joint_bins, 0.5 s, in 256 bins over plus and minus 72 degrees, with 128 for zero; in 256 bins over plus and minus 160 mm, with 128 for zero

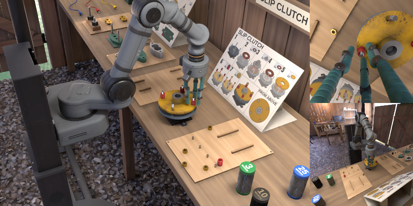R joints 27 -27 18 114 -15 54 -94, 523 -69 102, 1 0 -100, -98 18 -1, 35. Torso joints 748. Base. Camera -142 -1132 1027, 33 72 -60, 91 -42 -1

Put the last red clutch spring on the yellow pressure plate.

131 131 120 123 114 143 120 70 128 128 128 128
